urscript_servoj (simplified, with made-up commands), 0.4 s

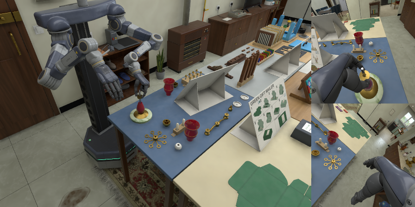R joints 44 72 -52 89 49 -94 26, 546 -259 351, 1 -1 -100, 100 0 1, 96, tips 15 -12 123, 21 106 124, 4 106 125, -13 107 122, -28 104 102. L joints 23 66 -96 97 26 -68 110, 489 -30 175, 12 -43 -89, -96 -28 1, 16, tips 15 -24 124, 15 -66 125, 6 -45 63, -10 -42 56, -22 -42 51. Torso joints 646. Base. Camera 1230 -719 917, -52 58 -63, 75 66 0
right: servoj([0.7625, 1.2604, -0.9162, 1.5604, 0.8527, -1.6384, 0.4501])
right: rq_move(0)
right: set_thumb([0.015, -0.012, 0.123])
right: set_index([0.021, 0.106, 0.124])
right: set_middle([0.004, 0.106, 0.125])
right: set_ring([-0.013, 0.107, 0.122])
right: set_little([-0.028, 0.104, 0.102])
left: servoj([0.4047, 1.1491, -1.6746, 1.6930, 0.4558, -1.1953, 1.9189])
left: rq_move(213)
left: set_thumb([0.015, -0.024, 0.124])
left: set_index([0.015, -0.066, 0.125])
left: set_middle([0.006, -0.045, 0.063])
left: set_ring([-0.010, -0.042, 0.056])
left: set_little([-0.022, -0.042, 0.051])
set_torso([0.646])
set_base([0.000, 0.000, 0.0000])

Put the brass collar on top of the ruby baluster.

right: servoj([0.7638, 1.2572, -0.9178, 1.5622, 0.8510, -1.6365, 0.4506])
left: servoj([0.4083, 1.0778, -1.7554, 1.6282, 0.3570, -1.1132, 1.9690])
left: rq_move(253)
left: set_thumb([0.016, -0.038, 0.121])
left: set_index([0.017, -0.053, 0.122])
left: set_middle([0.007, -0.045, 0.063])
left: set_ring([-0.011, -0.042, 0.057])
set_torso([0.647])
set_base([0.000, 0.000, -0.0001])
